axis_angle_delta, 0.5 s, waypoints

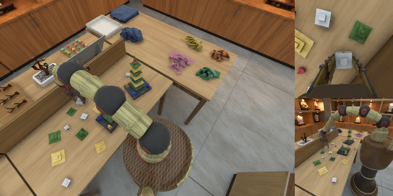R 764 -123 816, -1 0 -100, 89 45 -1, 54. Base. Camera 13 129 1829, 21 -45 -87, -90 -43 1

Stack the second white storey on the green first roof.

position: -4.5 0.1 5.0; rotation: 0.00 0.01 -1.00 27.2; gripper: 4.5
base: 0.0 0.0 0.0
